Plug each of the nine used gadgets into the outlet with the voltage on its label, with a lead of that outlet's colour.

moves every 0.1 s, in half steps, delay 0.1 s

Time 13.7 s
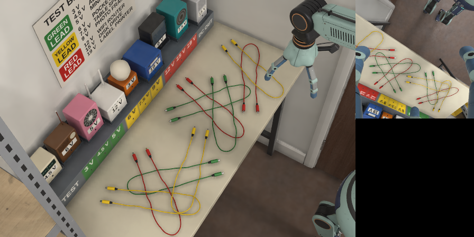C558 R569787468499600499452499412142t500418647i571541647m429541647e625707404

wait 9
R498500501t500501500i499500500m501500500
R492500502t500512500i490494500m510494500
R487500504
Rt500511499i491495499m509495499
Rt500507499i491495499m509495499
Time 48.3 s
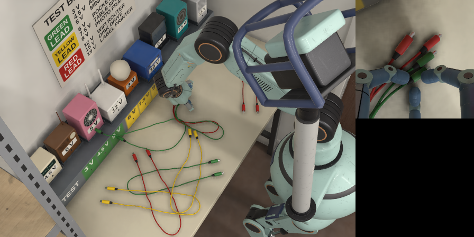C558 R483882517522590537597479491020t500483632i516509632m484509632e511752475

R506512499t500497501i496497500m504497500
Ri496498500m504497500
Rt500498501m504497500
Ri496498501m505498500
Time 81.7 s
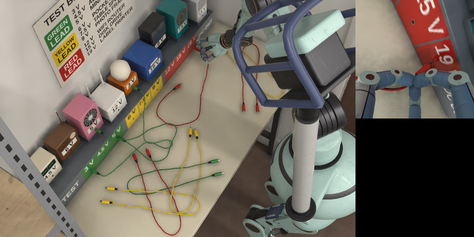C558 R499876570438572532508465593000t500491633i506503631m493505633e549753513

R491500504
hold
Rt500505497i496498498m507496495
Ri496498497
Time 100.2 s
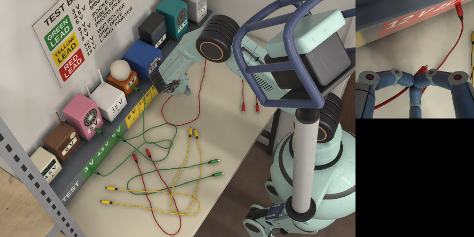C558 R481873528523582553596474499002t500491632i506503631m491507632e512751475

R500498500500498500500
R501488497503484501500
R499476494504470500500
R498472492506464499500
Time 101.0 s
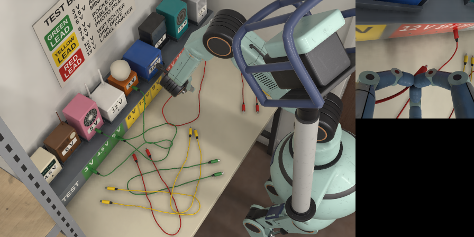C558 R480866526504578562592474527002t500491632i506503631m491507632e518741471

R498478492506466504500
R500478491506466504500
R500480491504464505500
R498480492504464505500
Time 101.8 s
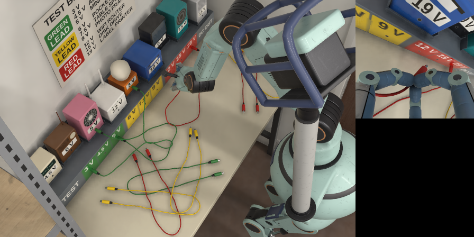C558 R479856523466572560567474569002t500491632i506503631m491507632e529731470

R493480495503464507500t500504498i497499498
R489484496503464507500i496498498
R484488499503464505500t500505497i496498497m506496496
R478494506501462506500i495497496m507495495
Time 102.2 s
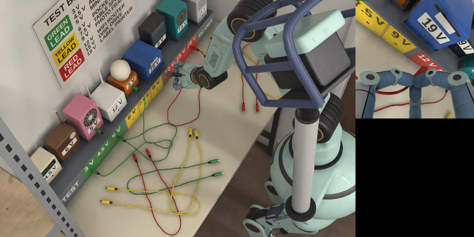C558 R476852521446568550545473585002t500491633i506503631m491507632e535728474

R478502510502462508500t500506496
R477512513502462508500
R478516515501466506500
R476522518500478504500
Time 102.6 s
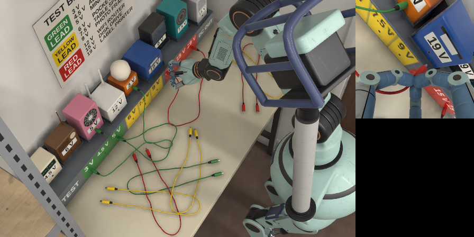C558 R471853523431564534522474594001t500491633i506503631m491507633e536732482

R473524517t500505497i496498497m506495495
R481516511t500504497i497498498m505496496
hold
hold
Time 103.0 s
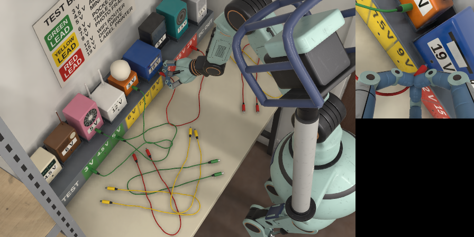C558 R466856526428563529516474595001t500491633i505503631m491507633e533736485

hold
R491496504497512495500
R483494510495522489500
R484498508496516491500
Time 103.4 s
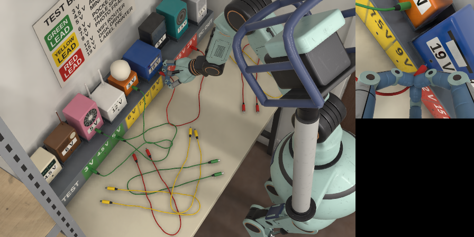C558 R466856526430565531519475595002t500491633i506503631m491507633e533735484

R488502508
R491502509500502500500
R492500506
R488498508
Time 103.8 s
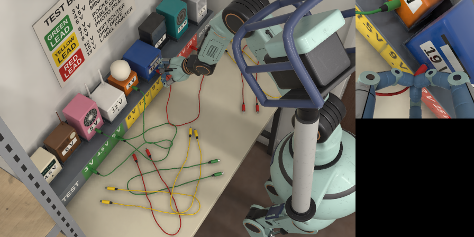C558 R463856528435568535525476594002t500491632i506503631m491507633e531735482

R486500509t500505497i496498497m506495495
R483500510t500506497i495497497m507495495
R482500513t500506496
hold
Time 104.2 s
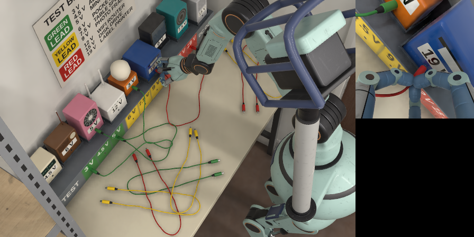C558 R462856529436568535525476594002t500490633i505503630m490506633e531736482

hold
R500498500
R505500496
R506500495
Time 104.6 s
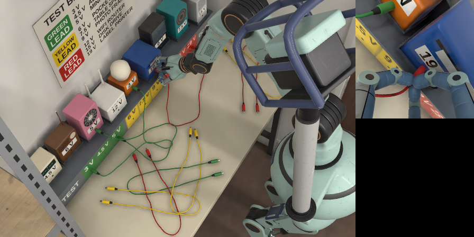C558 R461856530435568535525476594002t500490633i505503630m490506633e531736483

Rt500505497i497498499m506497496
Rt500505497i497498498m506496495
R502500499t500506496i496497497
Rm507495495
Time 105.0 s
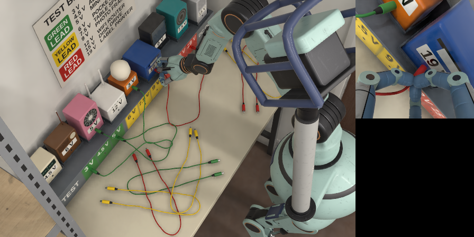C558 R461856529435568535525476594001t500491633i505503631m491507633e531736483

Rt500502497i499499498m503497496
Rt500495499i506503501m497500498
Rt500491500i511506502m493503500
Rt500491501m492504501
Ri507504501m494503501
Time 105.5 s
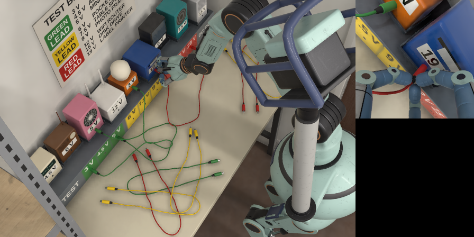C558 R462856529435568535525476594016t500483633i513508632m486508632e531736482

hold
Ri502501500m499500500
hold
R502500499
R505498496
R508492494
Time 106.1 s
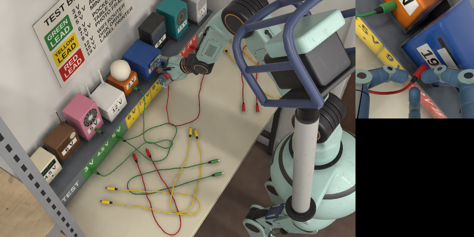C558 R462856529435568535525476594022t500481633i517510632m483509633e531735482

R512484492
R517472490
R525464488
R544468490499502498500
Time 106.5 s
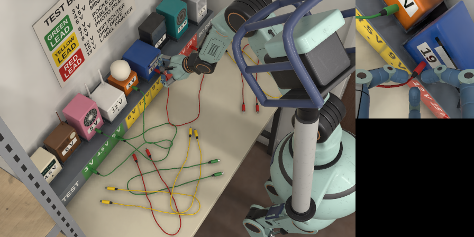C558 R465851527435568535525476594022t500481633i517510632m483509633e535730479

R563478497501504497500
R579484507500508496500
R590488517498512492500
R593496533498514492500
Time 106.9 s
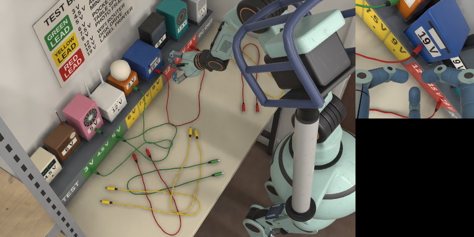C558 R477847527437569537528475593022t500481633i517510632m483509633e542725477

R589504548498516492500
R581512563499516489500
R576516570499518489500
R573520574497518490500
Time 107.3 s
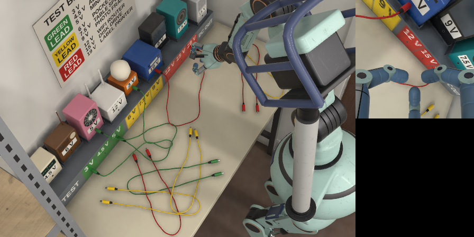C558 R497848537446573543536474590022t500481633i517510632m483509633e550723480

R574520576497518490500
R573520574497518488500
R572522572497518490500
R569532571497518490500
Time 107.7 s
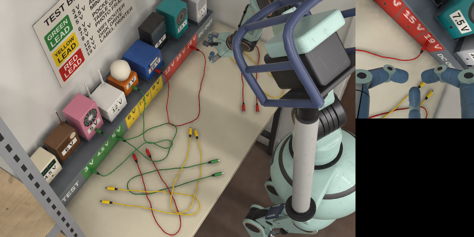C558 R514852553458577547546474585022t500481633i517510632m483509633e554725488

R561544566497516490500
R542560551498514492500
R524570533499512494500
R510564515500510496500
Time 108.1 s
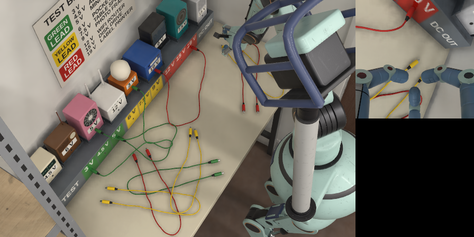C558 R527862566468581549553472580022t500481633i517510632m483509633e555733499

R501554506
R498530501499502498500
R498510501
hold
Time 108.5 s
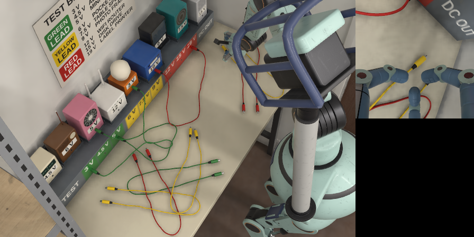C558 R528873569472582550556472578022t500481633i517510632m483509633e552741506

hold
R493510512
R486520527
R486524531
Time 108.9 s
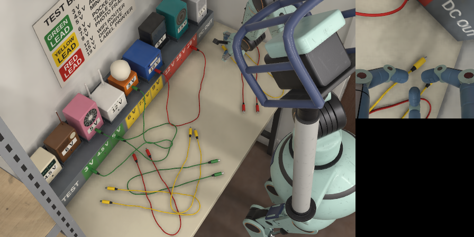C558 R527875571472582550556472578022t500481633i517510632m483509633e552742506

R487524528
R492526515
R496528506
R500522500
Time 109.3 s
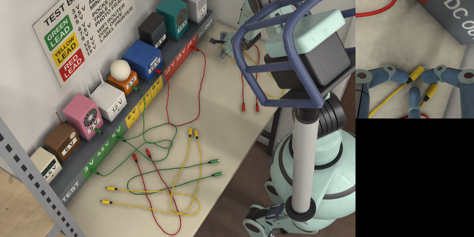C558 R525881575472582550556472578022t500481633i517510632m483509633e550749511

R500514500
Rt500505500i496498500m504497500
Rt500505500
Rt500505500i496498500
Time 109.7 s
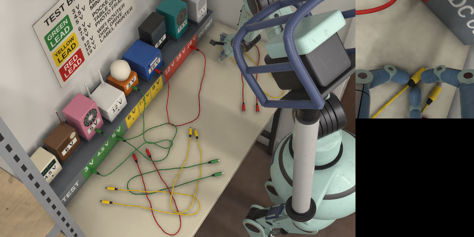C558 R524882575472582550557472578019t500483633i515509633m485510633e549751512

R503510501t500505500i496497500m504497500
Rt500504500i496497500m504497500
Rt500504500i496497500m503497500
Rt500504500i500499500m503496500
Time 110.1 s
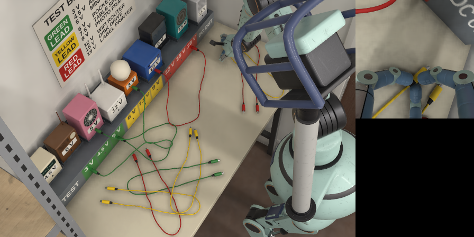C558 R524882575472582550556472578008t500489632i512507632m490507633e549751512

Rt500500499i499500500m500499500
Rt500502498i496498498m503497498
Rt500503497i494497496m504496496
R500506500t500503498i494497497
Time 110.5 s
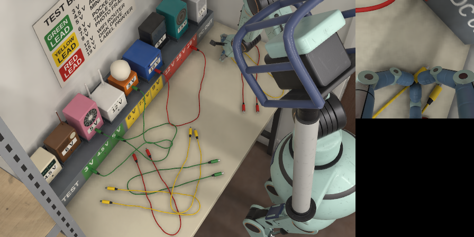C558 R525882575472582550556471577008t500489632i512506632m491507633e549751512

R500496500
R500486500i497499500
R500476500t500504497m505496496
R500472500i500500501
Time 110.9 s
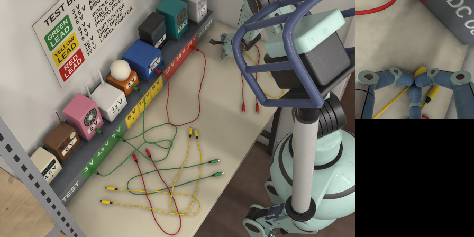C558 R525880575473582550556472578005t500490632i508505630m491507632e550750511

R500466500
R500464500
R500476500m504495496
hold
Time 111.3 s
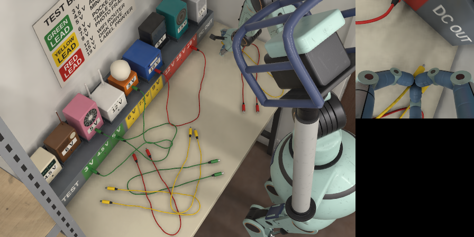C558 R524873575472582550556472578005t500490632i508505631m491507632e551744508

hold
hold
R500500500
hold
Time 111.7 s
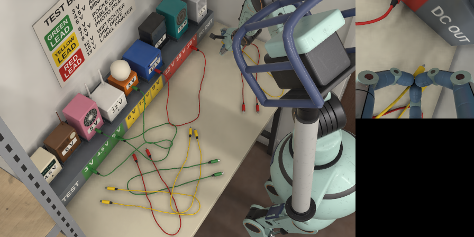C558 R524873575472582550556472578005t500490632i508505631m491507632e551744507

R500498500500498500500
R489478496504494503500
R478456491506488508500
R464442486506480513500
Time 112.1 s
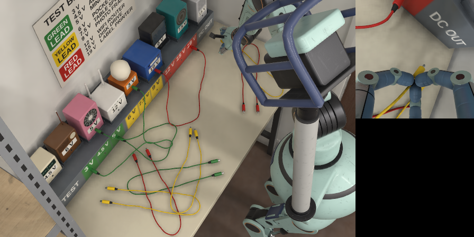C558 R522868575468580551553471579005t500490632i508505631m491507632e552740505

R456440483508476516500m505494495
R448444480506474517500t500505497i500499500
R444448480506472517500t500505496i499499500m506493494
R437460488507472519500
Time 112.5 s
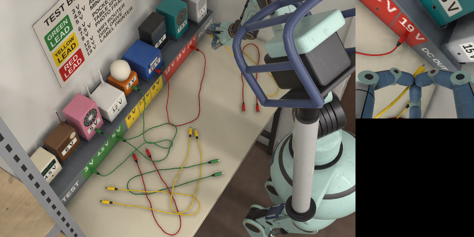C558 R512857571452574548543472586005t500490632i508505631m491507632e554736501

R430472498505474520500
R435496509503478516500t500506496
R443516520502482513500
R456524523
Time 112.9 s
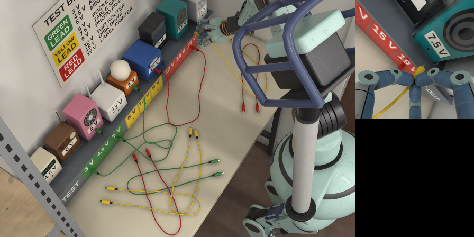C558 R498853571435565540530474592005t500490632i508505631m491506632e552737501

R469522519500496504500
R483514510t500505496i501500500
Rt500504497i501500501m505494495
hold
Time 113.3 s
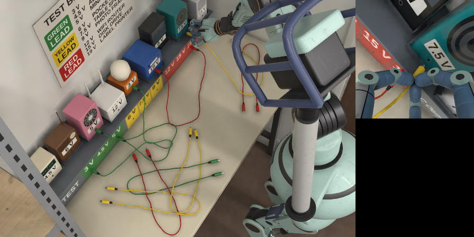C558 R492856575432563538528474593005t500490632i509505631m491506632e549744506

Rt500504498i497498498m505496497
R500500500
R494498505502498499500
R485496510502496499500
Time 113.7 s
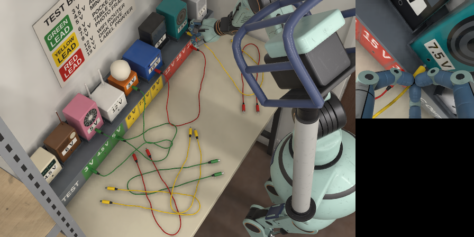C558 R492856575432563538528474593004t500490633i508504631m491506633e549744506

R484500512
R488504512i499500500m504496497
R491504509
R492500506i498500500m505496496
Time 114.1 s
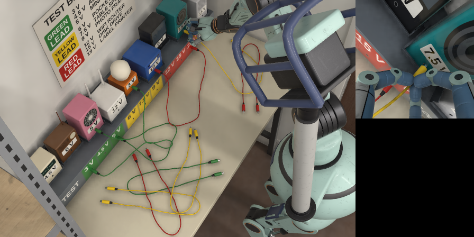C558 R489857577432563537526474593003t500490633i506503630m491506633e548745507

R488498508t500505497i498499499m506495495
R485498510i498499499m507495495
R482498513t500507496i498499499m508495494
R478498515
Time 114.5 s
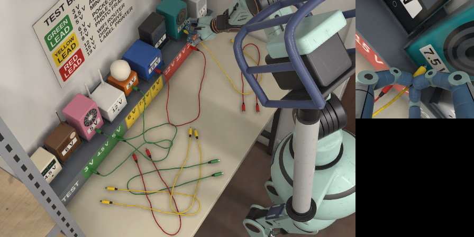C558 R488857577432563537526474593003t500489632i505503629m490506633e548746507

R477498513
hold
R490498503
R498498496
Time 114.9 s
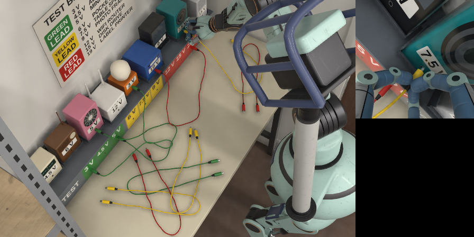C558 R487857579432564537526474593003t500488634i502502626m486506634e547747508

R501498497
hold
Rt500505496i502500502m508494494
Rm506493495
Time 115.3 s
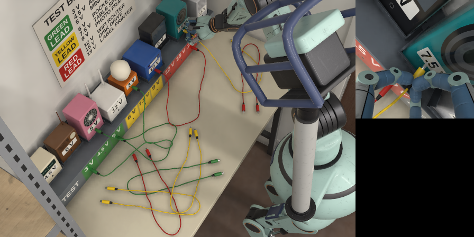C558 R487856578432563537526474593003t500489634i503503627m490508634e547746508

Ri501500502
hold
hold
R499498498t500507495i499499500m507491493
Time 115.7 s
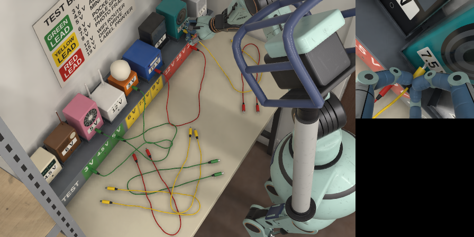C558 R487856578432563537526474593003t500489634i503503627m490507634e547746508

R495496498
R493496499t500508495
R493498503i499499500
R492498506
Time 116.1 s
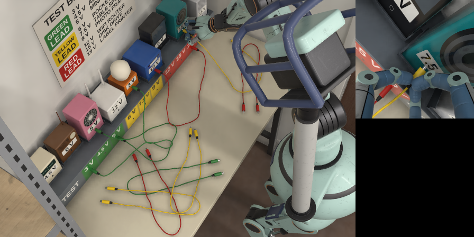C558 R486856578432563537526474593002t500489634i503502627m489507634e547746507

R490500507m508490493
Rt500509494i498499500m509490492
Rt500510493i498498500m510489490
R499498498m511489489
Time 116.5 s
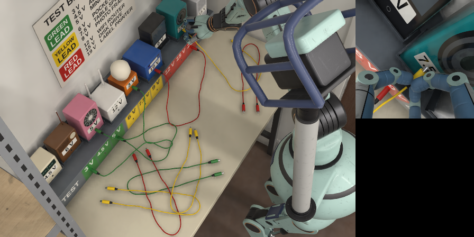C558 R485856579432563537526474593002t500489634i502502626m489507634e547747507

R506498495m511488489
R508500494
R505502497t500509494i500499501m509489491
Rt500507495i502500502m507490493
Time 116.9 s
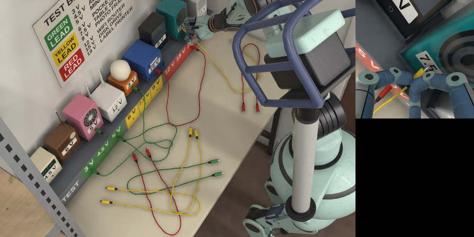C558 R486856578432563537526474593001t500489634i501502626m489506634e547746507

hold
Rm508492493
Rt500504498i500500501m504495497
Rt500499500i499500500m500501500
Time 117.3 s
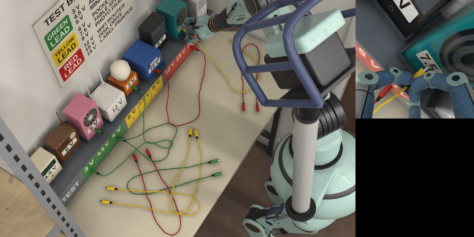C558 R486856578432563537526474593002t500489634i502502627m489506634e547746507

Rt500498500i502501500m498501500
Rt500496500i504502500m496502500
Rt500492500i510505502m494503499
Rt500494499i511506504
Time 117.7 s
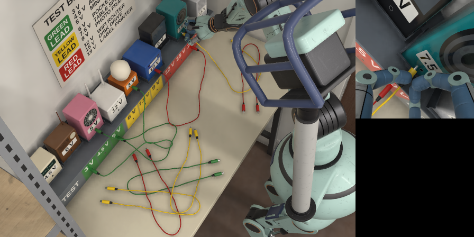C558 R486856578432563537526474593008t500486634i504503627m487508634e547746507

Ri509505505m498501499
Ri506503504
Rt500500499m500500499
Ri502501501
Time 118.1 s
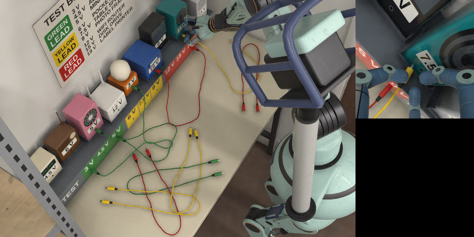C558 R486856578432563537526474593021t500481633i515509632m483510633e547746507

R502500499
R504500498
R506494495
R510488493
R515476490
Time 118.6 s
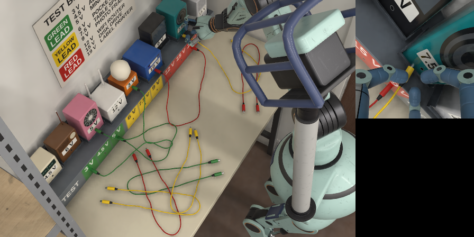C558 R487855577432563537526474593022t500481633i516509632m483510633e548744506

R520464486
R533466482
R550478479501502497500
R568484474499504494500
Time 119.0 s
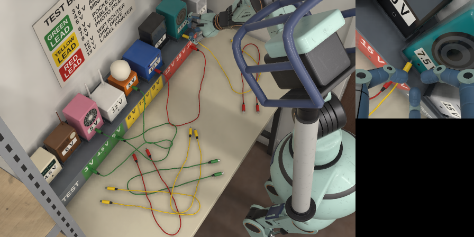C558 R492849574432563537526473593022t500481633i516509632m483510633e551739503

R581486470497506490500
R591494477496508487500
R598508491497508484500
R596522507496508482500
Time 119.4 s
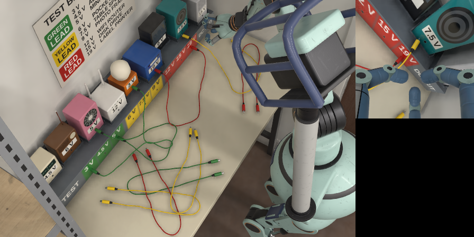C558 R509846569438568540529473592022t500481633i516509632m483510633e558731498

R592534520494510483500
R586546528495512485500
R579556531497510484500
R559564527495508485500
